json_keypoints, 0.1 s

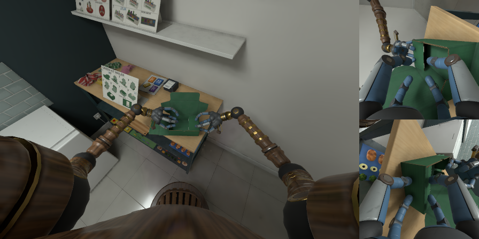R 623 -105 65, -1 80 -60, 69 44 57, 63, tips 0 -40 179, 44 2 180, 4 43 180, -40 0 179. L 613 83 119, 2 -93 -36, -68 25 -69, 62, tips 0 41 180, 39 0 179, 0 -40 179, -40 -1 179. Base. Head 5 55. Camera 104 6 858, 57 5 -82, 9 -100 0
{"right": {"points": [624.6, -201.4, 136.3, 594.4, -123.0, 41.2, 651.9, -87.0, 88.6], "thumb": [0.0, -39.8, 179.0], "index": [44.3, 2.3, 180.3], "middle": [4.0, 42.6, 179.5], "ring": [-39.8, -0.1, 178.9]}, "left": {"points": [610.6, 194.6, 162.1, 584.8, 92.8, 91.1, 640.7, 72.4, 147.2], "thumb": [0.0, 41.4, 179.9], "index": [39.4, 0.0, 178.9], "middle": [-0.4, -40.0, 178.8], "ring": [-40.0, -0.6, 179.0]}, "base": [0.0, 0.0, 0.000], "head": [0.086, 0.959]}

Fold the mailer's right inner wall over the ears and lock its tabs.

{"right": {"points": [625.2, -200.9, 132.4, 599.4, -120.1, 41.0, 646.8, -90.2, 79.2], "thumb": [0.0, -40.4, 179.0], "index": [39.3, -2.7, 178.3], "middle": [-5.0, 35.6, 177.5], "ring": [-39.5, -0.2, 178.8]}, "left": {"points": [609.5, 194.4, 150.0, 582.6, 91.2, 79.3, 642.4, 71.0, 142.3], "thumb": [0.0, 48.4, 180.9], "index": [39.9, 0.0, 178.5], "middle": [0.0, -39.9, 178.5], "ring": [-42.1, 1.7, 179.4]}}
